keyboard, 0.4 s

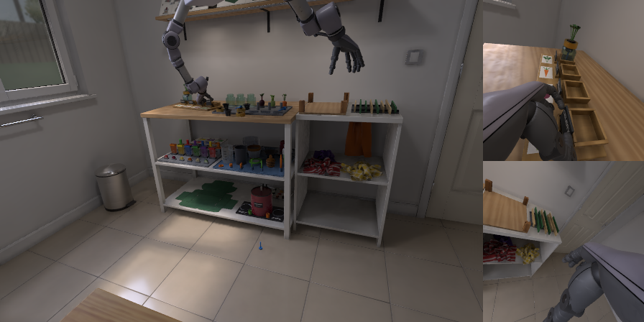R 410 76 1129, 0 100 0, 89 0 46, 96, tips 15 -12 123, 26 105 124, 5 106 125, -16 106 122, -40 102 103. L -258 295 1920, 51 69 52, 83 -24 -50, 27, tips 15 -18 109, 23 -75 110, 5 -45 64, -12 -42 58, -28 -39 52. Base. Camera 1206, -2 37 93, 100 6 0

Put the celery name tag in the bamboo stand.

L> a1 f3 w1 i2 j1 x15
